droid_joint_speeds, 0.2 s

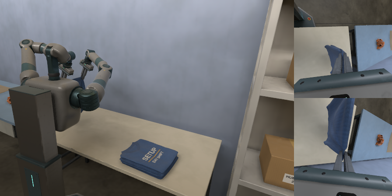R joints 101 -17 -72 45 -82 84 -113, 643 305 1221, 2 43 -90, 5 90 43, 7. L joints 140 45 -114 133 -63 103 74, 403 316 1222, 2 44 -90, 4 90 44, 7. Torso joints 753. Base. Camera -797 -962 1664, 88 36 -32, 40 -92 5

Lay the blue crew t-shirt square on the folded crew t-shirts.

[0.00, 0.01, 0.00, 0.02, 0.00, 0.00, 0.01, 0.96, 0.00, -0.01, 0.00, 0.00, 0.00, 0.00, 0.01, 0.96, 0.000, -0.002, -0.004, 0.00]
